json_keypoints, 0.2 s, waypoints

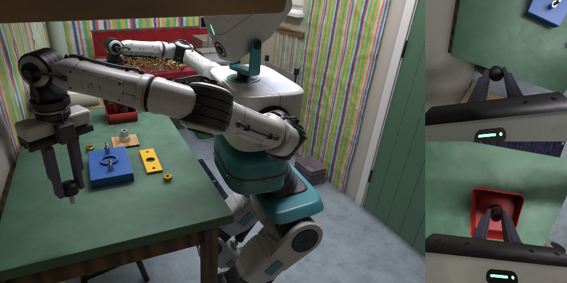R 437 -451 39, 0 0 -100, -100 -8 0, 27. L 559 261 145, 1 -1 -100, -83 -55 0, 35. Base. Camera 429 913 561, -25 -85 -46, -96 27 1
{"right": {"points": [437.4, -450.7, 158.8, 460.8, -448.7, 38.8, 413.6, -452.7, 38.9]}, "left": {"points": [558.2, 261.6, 265.0, 536.1, 245.9, 144.9, 581.6, 276.0, 145.0]}, "base": [0.0, 0.0, 0.000]}

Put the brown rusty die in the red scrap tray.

{"right": {"points": [437.1, -450.7, 159.4, 470.4, -447.7, 39.4, 404.2, -453.6, 39.3]}, "left": {"points": [559.0, 262.0, 265.6, 541.0, 248.6, 145.7, 577.4, 272.7, 145.5]}, "base": [0.5, 0.0, -0.001]}
